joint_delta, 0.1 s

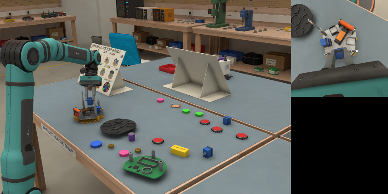R joints -36 9 99 -7 100 -13, 540 310 90, -32 -38 -87, -76 65 0, 25. Base. Camera -100 -1189 670, 52 78 -34, 82 -56 -4

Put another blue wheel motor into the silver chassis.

R500500505500495501475 B500500500
